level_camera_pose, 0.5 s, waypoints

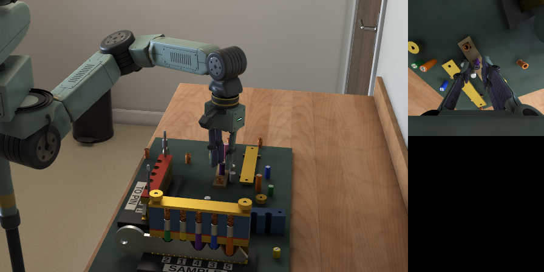R 56 682 1264, 0 100 0, -78 0 62, 23. Base. Camera 744, 1 44 90, 100 -2 0
R514670566500600500422500562023 B500500500

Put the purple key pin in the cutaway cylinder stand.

R514671566500600500422500562008
